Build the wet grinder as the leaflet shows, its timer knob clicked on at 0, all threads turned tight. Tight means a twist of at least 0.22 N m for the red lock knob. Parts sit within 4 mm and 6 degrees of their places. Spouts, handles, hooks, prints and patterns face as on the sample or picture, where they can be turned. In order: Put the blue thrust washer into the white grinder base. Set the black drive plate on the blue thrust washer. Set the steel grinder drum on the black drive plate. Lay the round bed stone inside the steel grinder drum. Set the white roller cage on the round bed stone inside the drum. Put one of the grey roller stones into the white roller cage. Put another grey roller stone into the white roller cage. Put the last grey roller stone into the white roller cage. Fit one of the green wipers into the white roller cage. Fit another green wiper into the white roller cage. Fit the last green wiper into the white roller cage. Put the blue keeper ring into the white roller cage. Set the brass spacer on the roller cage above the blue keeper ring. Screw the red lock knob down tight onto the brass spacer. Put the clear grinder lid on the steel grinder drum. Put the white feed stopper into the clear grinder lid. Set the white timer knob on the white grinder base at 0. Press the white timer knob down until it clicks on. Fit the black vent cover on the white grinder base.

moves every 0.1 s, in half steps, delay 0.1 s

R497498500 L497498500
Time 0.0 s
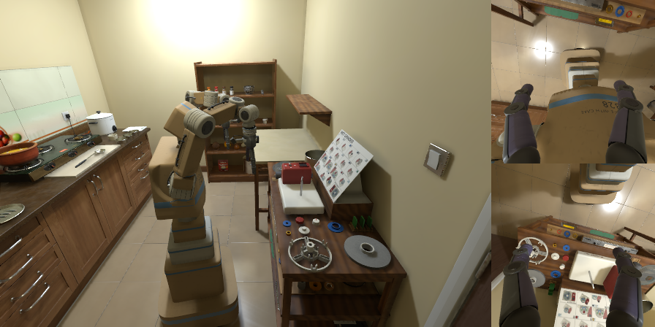C526 R502616485500600500481500598126t500426646i500574647e454558457 L469614553500600500519500402126t500575646i500426647e423557585

R497492500 L497494500e501496499
R496480501e500486503 L496482501e500484500
R496466501e500470503 L496466501e497468500
R496452501e498458507 L496452501e490456495
R497442500e494454520 L497442500e488452484
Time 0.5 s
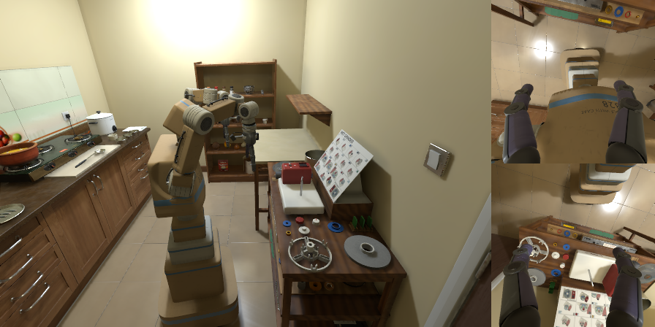C526 R502610485500600500481500598126t500426646i500574647e453552458 L469607553500600500519500402126t500575646i500426647e421550584

R497442500e494456522 L499442501e494456479
R499446501e498456515 L499446501e496456487
R499452501e501458507 L499452501e496454498
R499456501e503458503 L497456500e494454505
R499458501e503460503 L497458500e496456507
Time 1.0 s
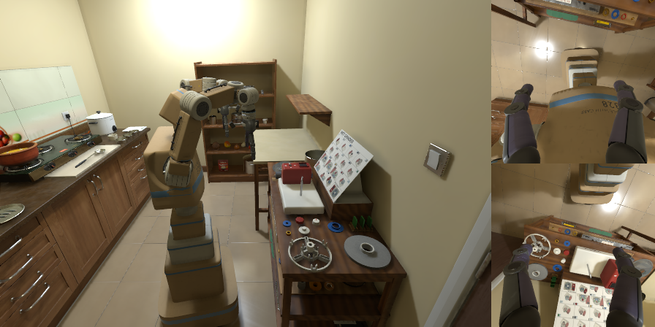C526 R502597485500600500481500598126t500426646i500574647e452540461 L469594553500600500519500402126t500575646i500426647e419538582

R497456500e503460503 L499456501e496456504
R497460500e509460495 L499460501e498456513
R499474501e515468484 L499474501e505462520
Le507482513
hold
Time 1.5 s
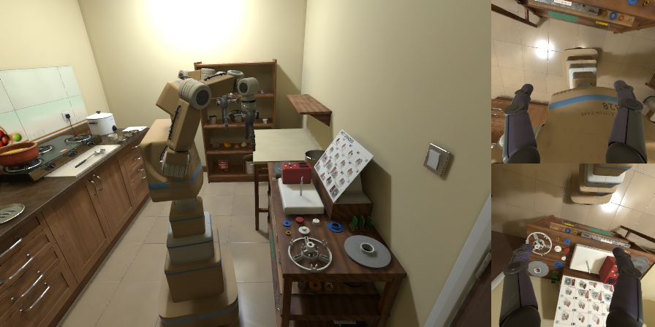C526 R502589486500600500481500598126t500426646i500574647e453531459 L469586553500600500519500402126t500575646i500426647e419528585

hold
hold
hold
B500501499
B502505492
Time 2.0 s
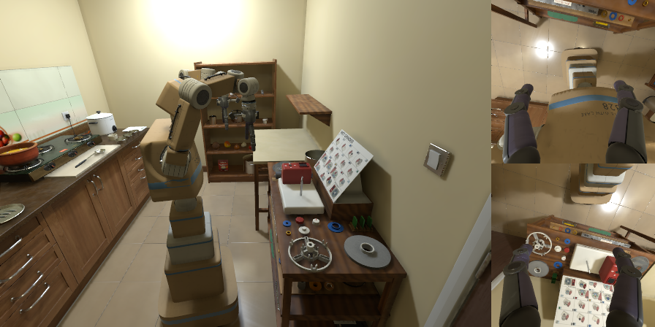C526 R502589485500600500481500598126t500426646i500574647e453531459 L469587553500600500519500402126t500575646i500426647e419528585

L496498501 B504513481
B507521469
B510529457
B513535446
B515541438
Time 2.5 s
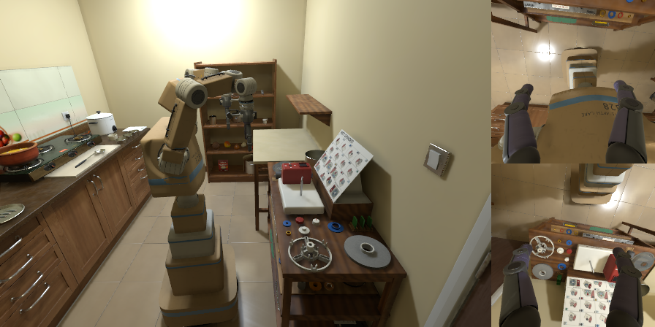C526 R499589486500600500494500600126t500426646i500574647e447531467 L475587558500600500506500400126t500575646i500426647e429528596

B517545431
B518548427
B519551422
B520553420
B520552422
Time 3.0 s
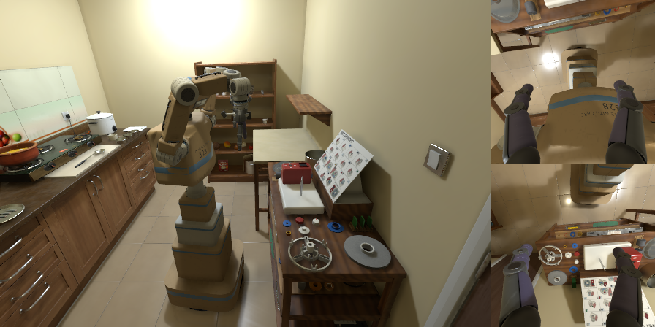C526 R492589489500600500521500598126t500426646i500574647e437531484 L489587564500600500479500402126t500575646i500426647e455528613

B519550425
B518547429
B516543433
B514538442
R494498500 B511531453
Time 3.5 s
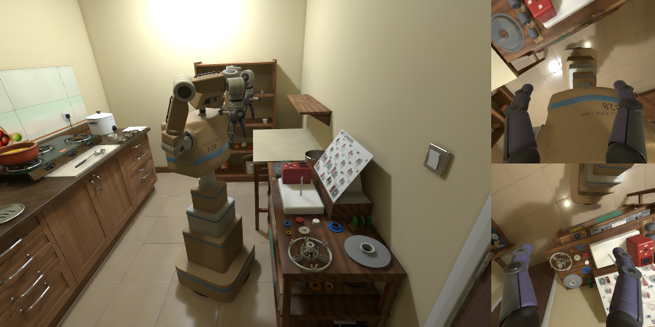C526 R488589494500600500545500589126t500426646i500574647e433531502 L503587568500600500455500411126t500575646i500426647e482528623

B508525463
B506517474
B503509486
hold
hold
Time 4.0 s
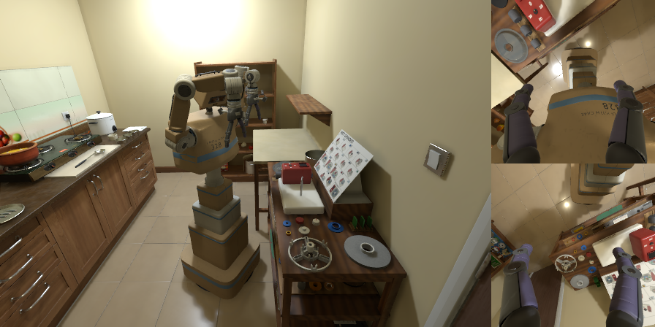C526 R486589495500600500552500585126t500426646i500574647e432531508 L508587567500600500448500415126t500575646i500426647e492528625

hold
hold
hold
R510516502503508503500t500506500i500493500
R520538498504518507500t500512500i500488500e528516480
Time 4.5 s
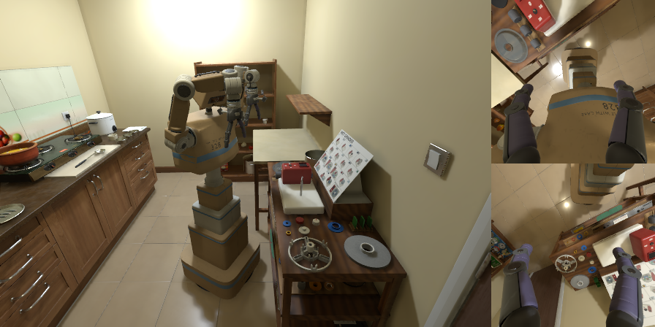C526 R487590495499600501554500584126t500427646i500572647e433532507 L507587567500600500448500415126t500575646i500426647e491528625

R536564494508532512500t500511500i500489500e546528471
R548586493514546515500t500509499i500490499e564542463
R558600489519558515500t500507500i500489500e575562452
R561606487523566516500t500506500i500489500e581580444
R557602485526570514500t500506500i500488500e570590435
